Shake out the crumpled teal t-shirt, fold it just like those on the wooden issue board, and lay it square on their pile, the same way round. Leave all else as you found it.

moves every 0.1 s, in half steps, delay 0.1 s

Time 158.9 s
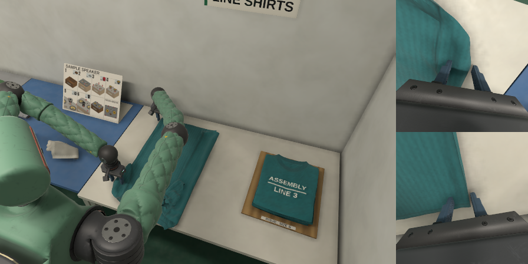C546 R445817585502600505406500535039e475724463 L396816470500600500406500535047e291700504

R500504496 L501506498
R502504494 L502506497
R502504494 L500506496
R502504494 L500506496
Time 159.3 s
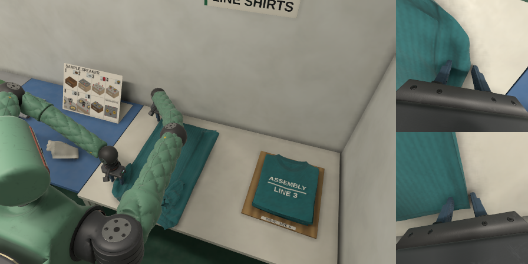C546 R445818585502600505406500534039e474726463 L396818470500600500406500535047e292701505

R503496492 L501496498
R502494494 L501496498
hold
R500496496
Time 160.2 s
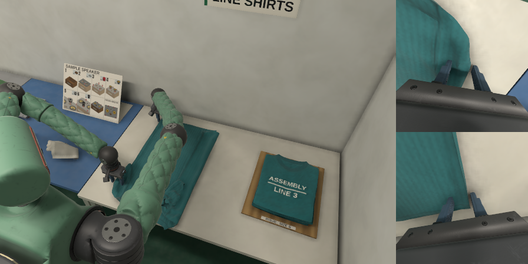C546 R445818585502600505406500535039e473726463 L396818470500600500406500535047e292701505

L499502497
R500500496500500500488 L499502497500500500484
hold
hold
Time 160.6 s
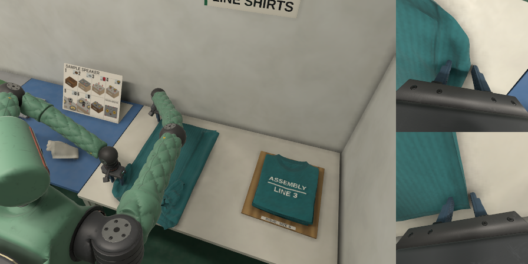C546 R445818585502600505406500535039e472726463 L395818470501600500406501535046e291702504

R500500493
R500500493502500501497
hold
R499502494502500501490 L501502498502500501490
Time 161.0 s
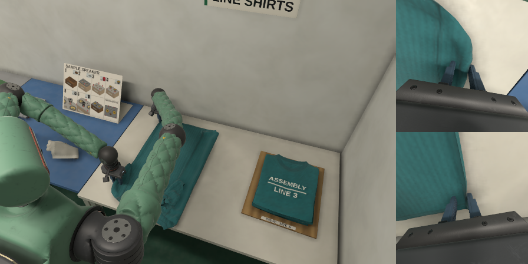C546 R446818585502600505406500535025e473726463 L395818470501600499406501535031e291702504

L501502498502500501490
R499500494500500500497 L499502497501500503490
L499502497501500503494
hold
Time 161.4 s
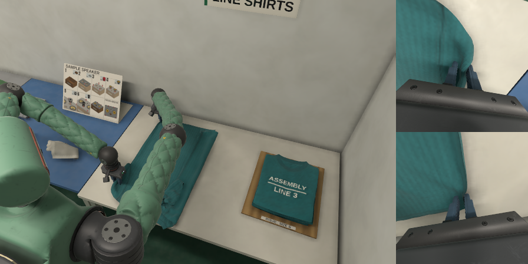C546 R446818585502600505406500535013e473726463 L396818470500600500406500535021e292702505

R499502494 L499502497500500500500
R499502494502500501494 L499502497500500500492
R499500494502500501493 L499502497500500500492
hold
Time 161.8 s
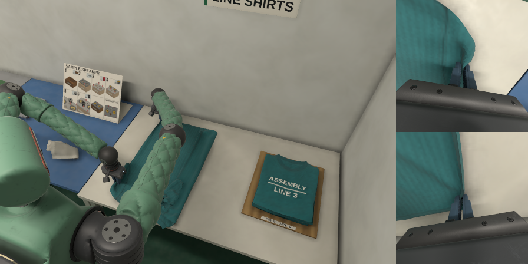C546 R446818585502600505406500535005e472726463 L396818470500600500406501535007e291702504

hold
hold
R499502494
hold
R499500494
hold
hold
R499502494
hold
R499500494
hold
R499502494
hold
hold
R499500494
hold
hold
R499502494
hold
R499500494
hold
hold
R499502494
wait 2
R499500494
hold
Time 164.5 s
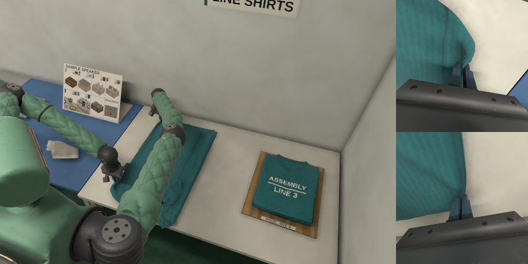C546 R445818585502600505406500535004e472726463 L396818470501600500406501535007e291702504

hold
R499502494
hold
R499500494
hold
hold
R499502494
hold
hold
R499500494
hold
hold
R499502494
hold
R499500494
hold
hold
R499502494
hold
R499500494
hold
hold
R499502494
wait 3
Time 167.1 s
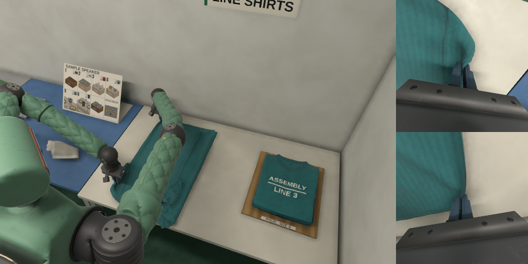C546 R445818585502600505406500535004e473727463 L396818470501600500406501535007e291702504

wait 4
R499498494 L501500498
R499494494 L501496498
R499492494 L499492497
R499488494 L499490497
R500486493 L501490498
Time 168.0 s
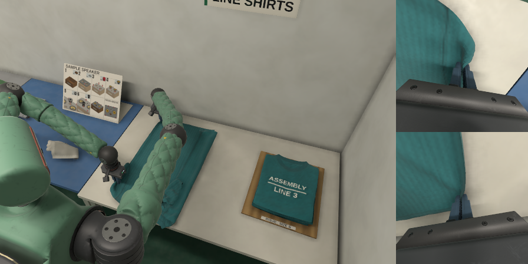C546 R445818585502600505406500535003e473726463 L395817470500600500406501535007e291701504

R502486494 L502490497
hold
hold
hold
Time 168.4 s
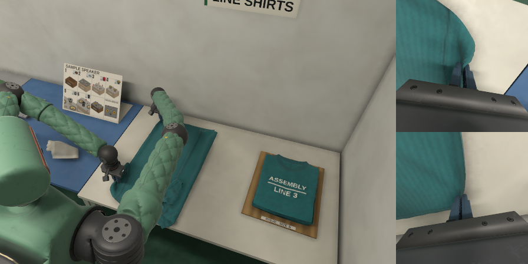C546 R445817585502600505406500535003e475725463 L396816470500600500406500535007e291701504

hold
hold
R503496495
R507496493
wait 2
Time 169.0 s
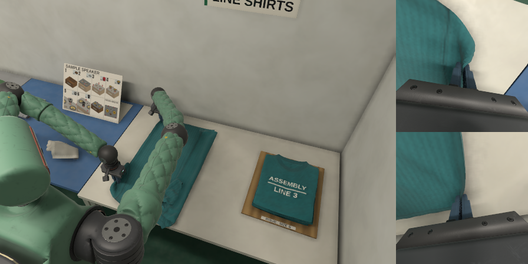C546 R446817585502600505406500535003e475725462 L395816470500600500406500535007e291701504

hold
hold
R504476493494500501500 L505474496
R510456492491500504500 L512450493501500503500
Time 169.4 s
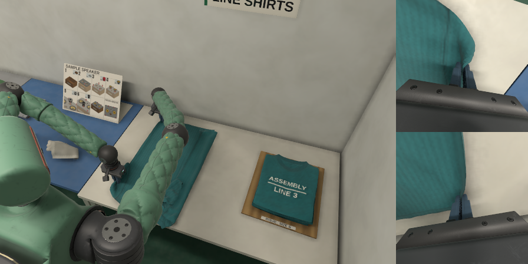C546 R446817585502600505406500535003e475725462 L395816470500600500406500535007e291701504

R518444490495500508500 L520438491503500507500
R525450487501500510500 L526444486504500509500
R532456487504500512500 L535450482504500512500e560468514
R533464485506500513500e531496492 L540454483506500513500e576466515
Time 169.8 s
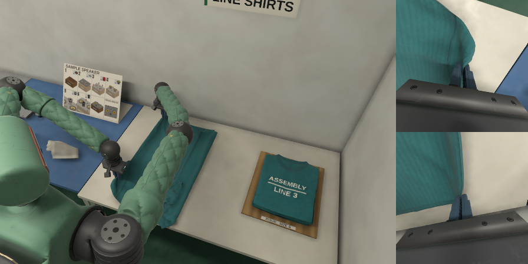C546 R450807583496600502406496534003e481722462 L400805468496600501406496535007e295694506

R539468484507502514500 L544460483505500515500
R539466484507502514500 L547464482506498516500
R542474482507500514500 L549474479506500516500
R543478480507500514500 L551478476506500516500
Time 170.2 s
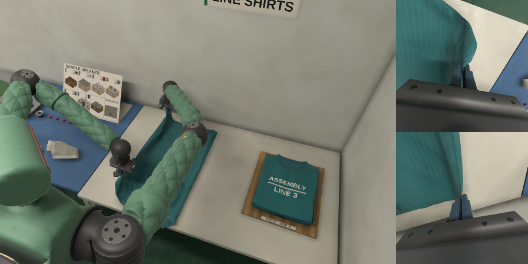C546 R457801581487599507407485535003e495718457 L409797465485599506407484534007e312688508

R545484481506500516500 L553482477505500515500
R545488481506500516500 L553486477505500515500e597494500
R545492481507500514500e532520480 L554494478506500513500e598498499
R545498481507500514500e528522478 L556500476507500514500
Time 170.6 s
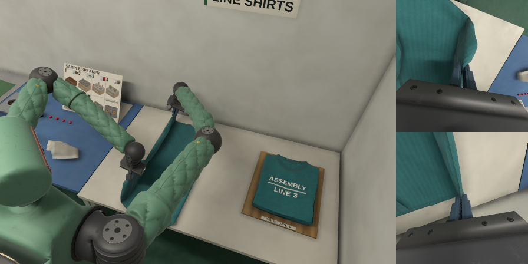C546 R467799578476596512410473534003e509720450 L420794461474596509410473533007e333685509

R542500482507500514500 L553504477505500515500
R544506483507502514500 L550506477505500515500
R542510482507502514500 L549514479506500516500
R540516483509500515500 L546520480506500516500
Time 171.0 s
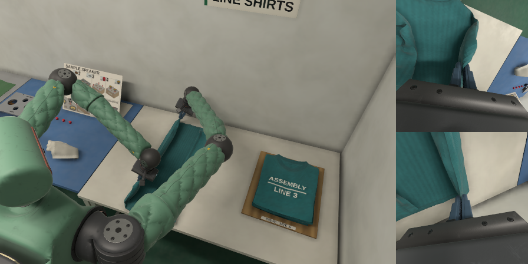C546 R476800574467593517413462533003e520723443 L431796456464593513413462532007e354685507

R537522483508500517500 L543528480506500516500
R532524487508502517500 L539532484506500516500
R524528489507502514495 L532536487506500513500
R521534490507500512500e488542497 L524542489504500512500
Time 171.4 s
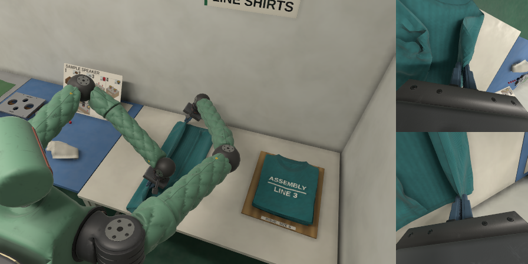C546 R484805571456587523419451531003e527730436 L440802453453587517419450530006e373690503

R514538493505500508500 L515548491505500508495
R509540494 L512552493502500504500
R502528497501500503500 L505534496
L499512497500502500500
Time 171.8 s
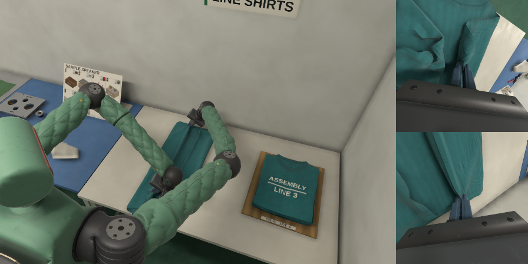C546 R487814570452584525421446529002e528736433 L444813452449584519421445529005e382698499

L498498499
hold
hold
hold
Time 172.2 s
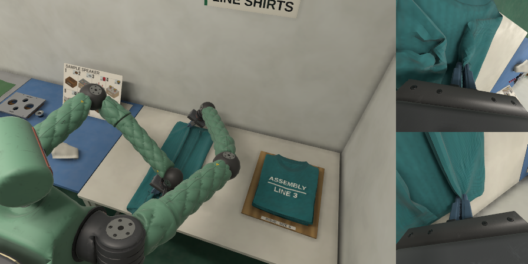C546 R487814570451584525422445529002e527738433 L444813451449584519422445529005e383699499

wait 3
L497498498
L494498498
hold
hold
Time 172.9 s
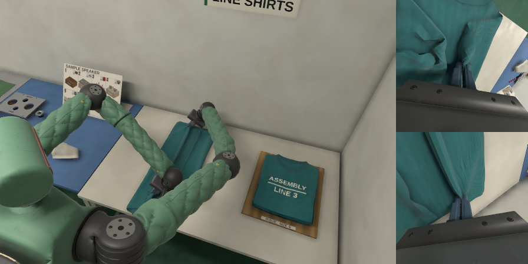C546 R487814570451584525422445529002e527738433 L444813451449584519421445529005e383699499

hold
R497496498500500500510 L498496499500500500510
R497494498500500500507 L498496499500500500505
hold
R499494497
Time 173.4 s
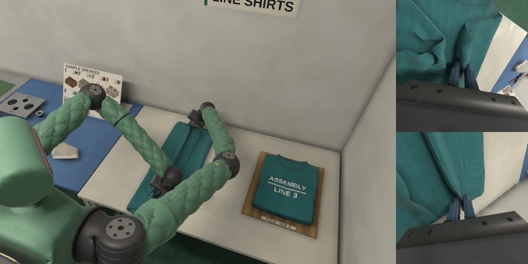C546 R487814570451584525422445529012e527738433 L444813452449584519421446529015e383699499

hold
L498498499500500500497
hold
L498498499500500500504
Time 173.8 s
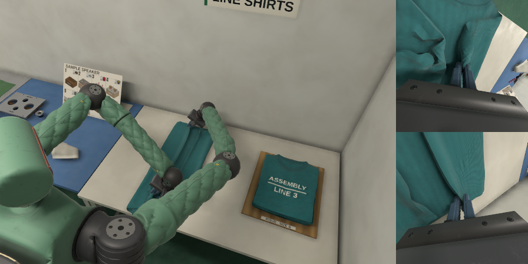C546 R487814570451583525422445529009e527738433 L444813452449584519422445529006e383699499

hold
hold
L497496498500500500497
hold
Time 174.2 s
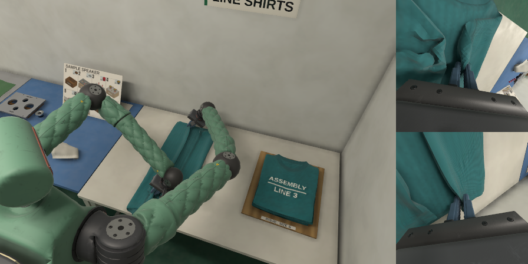C546 R487814570451583525422445529009e527738433 L444813452449584519422445530009e383699499

hold
L498498499500500500504
hold
hold
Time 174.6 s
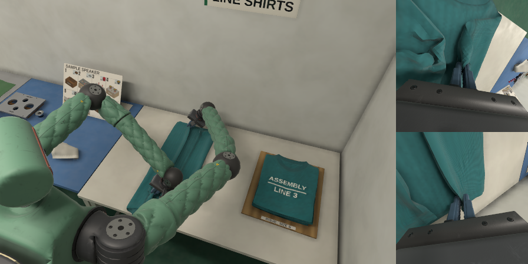C546 R487814570451583525422445529009e527738433 L444813452449584519422445530006e383699499

hold
L498498499501498498497
hold
L497498498500500500500
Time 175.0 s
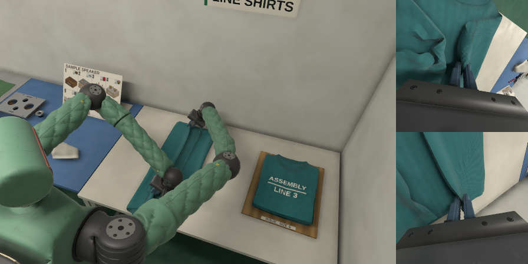C546 R487814570451583525422445529009e527738433 L444813452449584519421445529006e383699499

L498496496500502500504
hold
L498498499500500500500
hold
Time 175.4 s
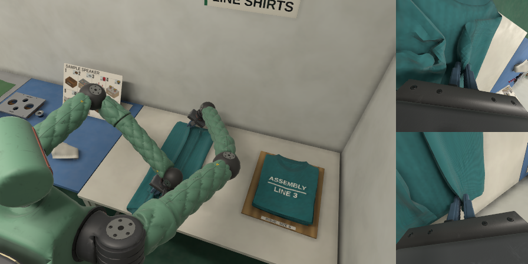C546 R487814570451583525422445529009e527738433 L444813451449584519422445529009e383699499

hold
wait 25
R498496499501502498508 L498496499500500500508
R498494499 L499494497
R499492497500500500510 L501494498500500500516
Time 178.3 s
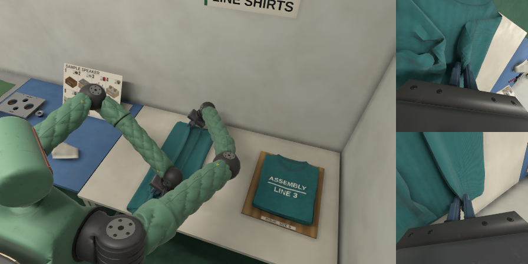C546 R487814570451584525422445529016e527738433 L444813452449584519422445529010e383699499

R500490496 L502492497
R506482494500500500505 L508484495500500500505
R513468491 L518470490
R522452488500500500505 L526454488500500500505
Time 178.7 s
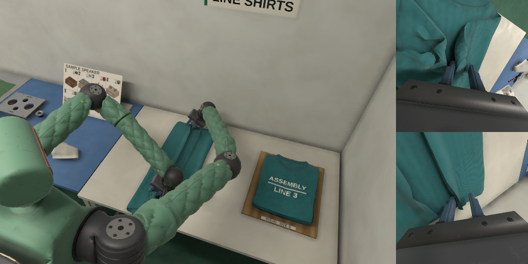C546 R488813570451584525422445530031e528737432 L445812451448584519422445529031e384699499

R530440486e508476503 L529442488e520470491
R535438482500494493500e508470503 L521440492500494493500
R538446477499486483500e504464509 L513444501497484482500
R535458470497480475500 L500452519496478476500
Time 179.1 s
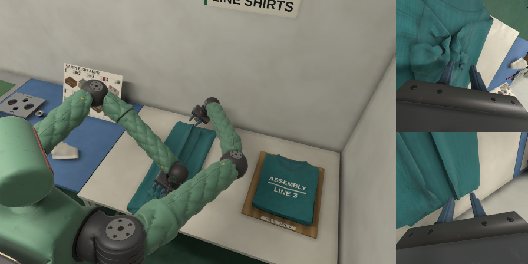C546 R495802567452584525420446528036e534731429 L451801449450584518420446528036e386692497

R534460465495476471500 L495454535496476473500
R540462456495476471503 L492458550494476472503
R543464447497476472500 L491456563495476471500
R542468441496478473500 L483458575497476472504
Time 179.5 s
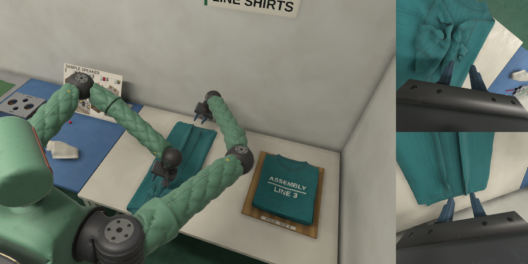C546 R503795560466593516408463516039e539721427 L451792456464593508408463516036e369687504

R543468437496478473500e521464485 L476458586496476473500
R532478449495482478500 L475468572497482479500
R514486474498490489500 L486484536498490489500
hold
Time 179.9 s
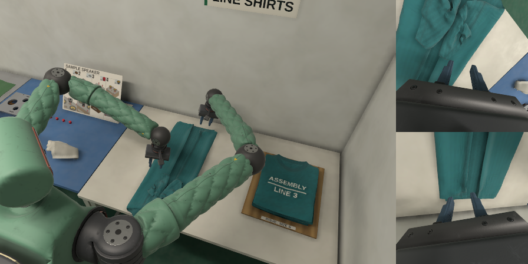C546 R511789549481598510402481502039e547712420 L447784472481598501402481501040e346685508

L501500498500500500500
hold
hold
R494494498501500498500
